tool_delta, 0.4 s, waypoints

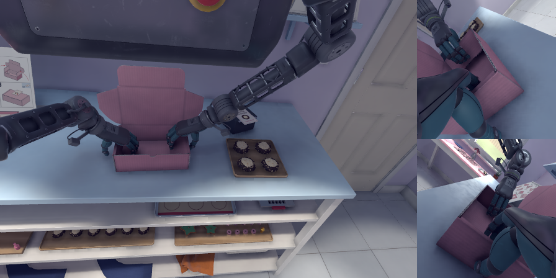R -25 581 635, -19 98 6, -97 -17 -17, 51, tips 16 16 124, 21 83 125, 4 82 125, -12 80 122. L -240 603 596, -8 97 21, -98 -4 -21, 71, tips 15 -4 125, 21 -90 125, 4 -89 125, -13 -90 122. Base. Camera 624, 8 64 76, 99 -13 0

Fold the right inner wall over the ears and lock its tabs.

R502495518516504500487t500508499i500493500m500494500r500495500 L501500503499500500501t500500500i501498501m500500500r500500500 B500500500
